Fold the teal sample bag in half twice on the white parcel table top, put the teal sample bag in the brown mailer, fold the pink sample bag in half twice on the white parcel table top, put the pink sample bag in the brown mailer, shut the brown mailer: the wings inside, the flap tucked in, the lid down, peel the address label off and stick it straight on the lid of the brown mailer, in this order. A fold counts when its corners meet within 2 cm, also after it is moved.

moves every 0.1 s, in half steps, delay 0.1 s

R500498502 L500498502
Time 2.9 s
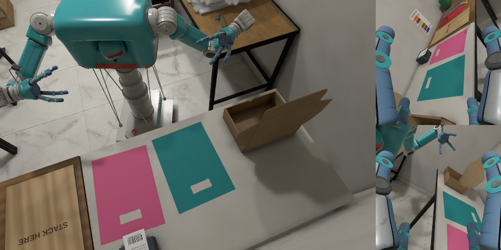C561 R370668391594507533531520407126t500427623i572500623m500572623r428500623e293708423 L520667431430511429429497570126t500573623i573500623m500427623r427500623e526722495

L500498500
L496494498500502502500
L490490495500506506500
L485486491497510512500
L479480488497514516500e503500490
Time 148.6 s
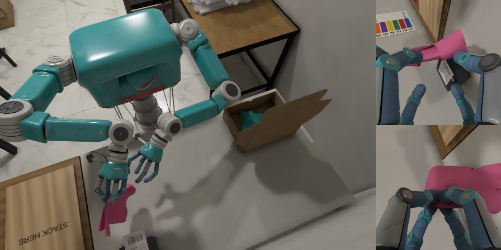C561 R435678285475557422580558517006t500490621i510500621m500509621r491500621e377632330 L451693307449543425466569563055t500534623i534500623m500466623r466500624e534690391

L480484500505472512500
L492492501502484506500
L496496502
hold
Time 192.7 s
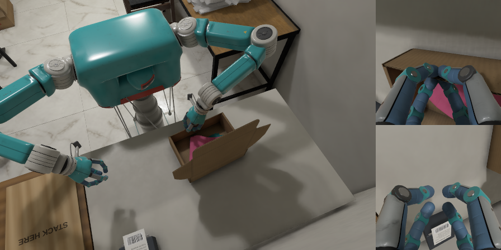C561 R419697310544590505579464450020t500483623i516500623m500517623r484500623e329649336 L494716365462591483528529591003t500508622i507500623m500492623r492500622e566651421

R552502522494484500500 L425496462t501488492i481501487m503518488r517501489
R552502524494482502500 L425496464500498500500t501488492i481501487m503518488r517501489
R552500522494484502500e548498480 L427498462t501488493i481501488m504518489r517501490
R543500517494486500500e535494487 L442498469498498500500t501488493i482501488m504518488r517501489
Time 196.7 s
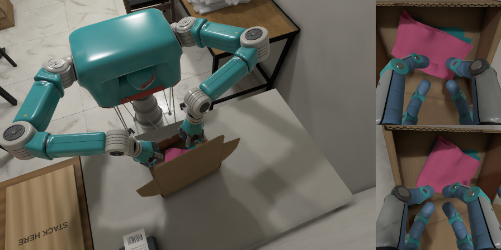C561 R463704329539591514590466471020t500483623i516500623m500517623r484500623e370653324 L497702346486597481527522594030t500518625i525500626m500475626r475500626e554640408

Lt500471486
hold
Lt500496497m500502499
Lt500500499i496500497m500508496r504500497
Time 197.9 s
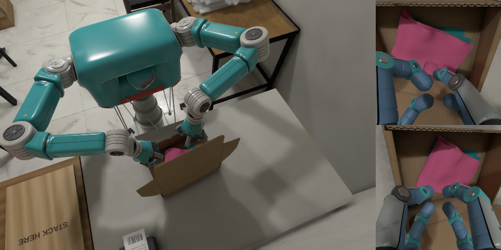C561 R463704329539591514590466471020t500483623i516500623m500517623r484500623e370653324 L497703346486597481527522594004t500500623i518500592m500482592r482500592e554640408

Lt500508502
Lt500514504
Lt500514503
Lt500513502
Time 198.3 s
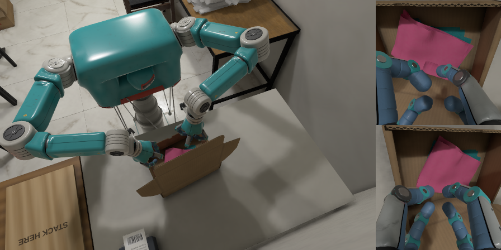C561 R463704329539591514590466471020t500483623i516500623m500517623r484500623e370653324 L497703346486597481527522594015t500509625i519500591m500481591r481500591e554640408

Lt500530506
Lt500534505
Lt500532501
Lt500525497
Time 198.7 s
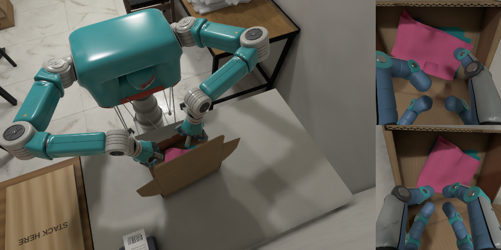C561 R463704329539591514590466471020t500483623i516500623m500517623r484500623e370653324 L497703346486597481527522594047t500541631i519500591m500481591r480500591e554640408

Lt500523494
Lt500520493
Lt500513495
hold
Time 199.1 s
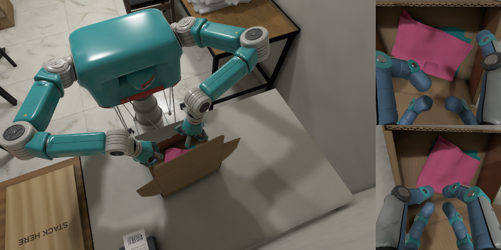C561 R463704329539591514590466471020t500483623i516500623m500517623r484500623e370653324 L497703346486597481527522594075t500569624i519500591m500481591r480500591e554640408

R500500502 L498498500
R505508508 L498506494
R515520515504498502500 L497514488
R526534522506498502500 L496524478496500500500
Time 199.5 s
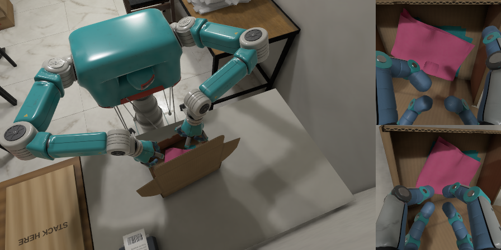C561 R465707331538591515590467472020t500483623i516500623m500517623r484500623e372654324 L497704345486597481527522594079t500573623i519500591m500481591r480500591e554642406

R532546527506500502500 L494532469
R530548526506502502500 L494536471496500500500t500501500
R526548524504500504500 L496538476496500500500
R521546518502500502500 L497540484t500501500
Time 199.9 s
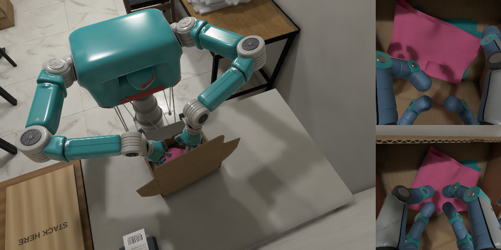C561 R470716336536591519591470470020t500483623i516500623m500517623r484500623e378659324 L496712339487597478527525593079t500573623i519500591m500481591r480500591e552646403

R513544513 L501542492498500500500
R508540507 L500538498
R506536504500500500500 L500532502e496512494
R502530504 L500520502
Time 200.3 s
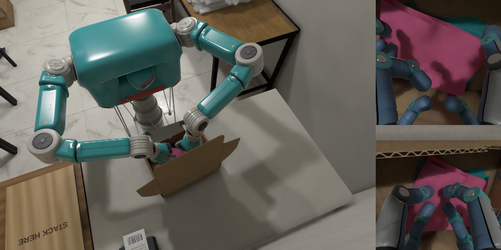C561 R473726338536591519591471470020t500483623i516500623m500517623r484500623e383665324 L496721337487597477527525593080t500574623i519500591m500481591r480500591e551651400

R500524502 L500508500
R500516500 L500502502
R500510500 L500500502
hold
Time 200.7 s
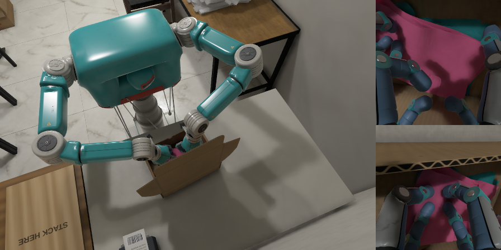C561 R474732338536591520591471470020t500484623i516500623m500517623r484500623e384669325 L497723337487597477527525593080t500574623i519500591m500481591r480500591e551652400

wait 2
Rr499500501
R498498502 L500498502
R498500502r498500501 L500502500
R500502502t500499501 L498508498
R500502502 L498512496
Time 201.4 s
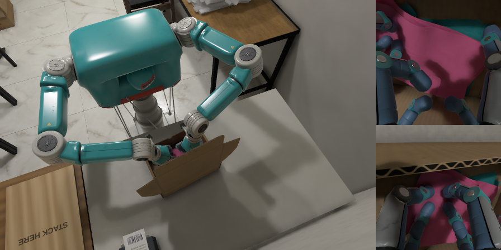C561 R473732338536591520591471470020t500484623i516500623m500517623r484500623e384669325 L497724337487597477527525593080t500574623i519500591m500481591r480500591e551652399

R500504502 L498512496
Rt500498501 L498510498
L498506498
Rt500497501
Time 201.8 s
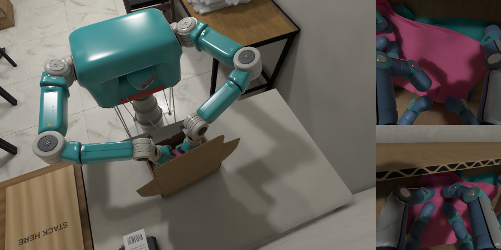C561 R474732338536591520591471470019t500485623i516500623m500517623r484500623e384669325 L496727336487597477527525593080t500574623i519500591m500481591r480500591e550654398

Rr497500501
hold
Rt500496502
hold
Rr497500501
L500500502
Rr497500501
Rt500496501 L500502500
Rr497500501
Rt500495501 L500500502
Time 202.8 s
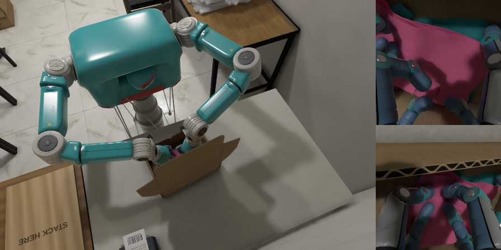C561 R474732338536591520591471470019t500484623i516500623m500517623r483500623e384669325 L496728335487597478527525593081t500575623i519500591m500481591r480500591e550655398

L500500502
hold
R498504502t500496502
Rr496500501 L502502502500500498500
Rt500496503 L506502502502500496500
L510504503502500494500
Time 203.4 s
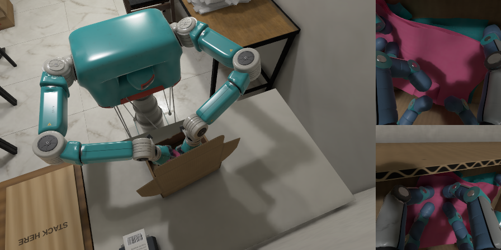C561 R474732338536591520591471470020t500484623i516500623m500517623r483500623e384669325 L497728336488597479527523593080t500574623i519500591m500481591r480500591e549655398

L512504503503498492500
Rt500495502r497500502 L512504501503498490500
Rt500494502 L510504501503500490500
L510504503503500492500
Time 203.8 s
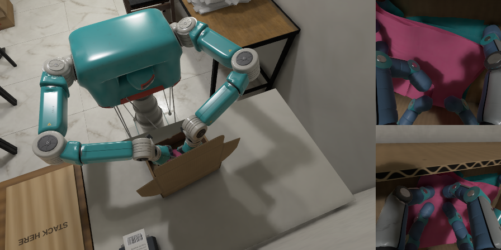C561 R474732338536591520591471470019t500484623i516500623m500517623r483500623e384669325 L499729336494598482527519594080t500574623i519500591m500481591r480500591e548654397

L510504503503498492500
L510504503502498494500
Rt500494502 L506502500500500496500
hold
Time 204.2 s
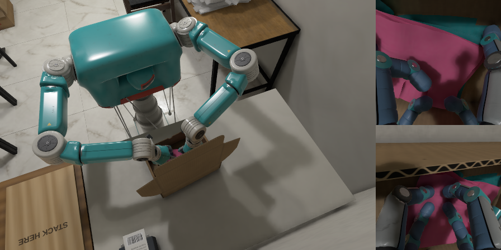C561 R474732338536591520591471470020t500484623i516500623m500517623r483500623e384669325 L501729336499599484527516595080t500574623i519500591m500481591r480500591e547654396

hold
L500496500
L500492502
L498484502500502504500
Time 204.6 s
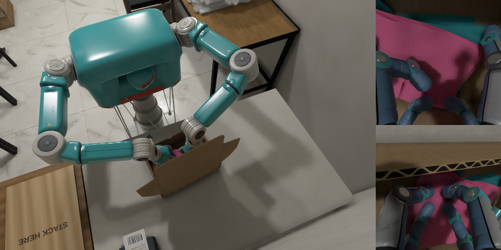C561 R474732338536591520591471470020t500484623i516500623m500517623r483500623e384669325 L501729336499599484527515595080t500574623i519500591m500481591r480500591e546654396

L494474504501502508500
L485470507505500514500
L479470508508500521500
L483476509508500521500
